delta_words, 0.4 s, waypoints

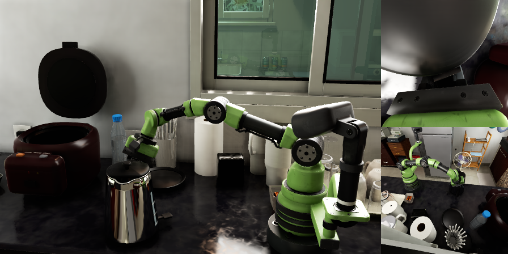R -180 488 1041, -40 89 -23, -92 -40 5, 27. Camera 638, 0 31 95, 100 0 0

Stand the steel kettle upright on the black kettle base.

R right 2 up 22 near 1 tipleft 1 close 27
